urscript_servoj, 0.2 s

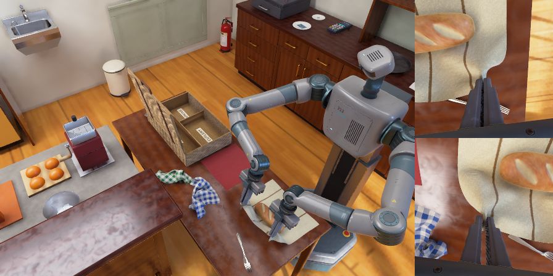R joints 79 29 -93 104 63 -81 78, 643 -107 97, 27 -1 -96, 1 100 0, 7. L joints 87 28 -105 103 -112 71 -98, 645 102 99, 27 0 -96, 0 100 0, 2. Torso joints 793. Base. Camera 1257 481 1403, -39 -58 -71, -82 58 -1
servoj([1.3712, 0.5112, -1.6214, 1.8079, 1.0929, -1.4074, 1.3537]) # right
rq_move(240) # right
servoj([1.5266, 0.4825, -1.8358, 1.8011, -1.9633, 1.2466, -1.7188]) # left
rq_move(252) # left
set_torso([0.793])
set_base([0.000, 0.000, 0.0000])

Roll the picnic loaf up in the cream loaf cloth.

servoj([1.3649, 0.5442, -1.6370, 1.9688, 0.9678, -1.4455, 1.4872]) # right
rq_move(246) # right
servoj([1.5320, 0.5121, -1.8530, 1.9623, -2.1093, 1.2875, -1.5600]) # left
rq_move(255) # left
set_base([0.000, 0.000, 0.0001])
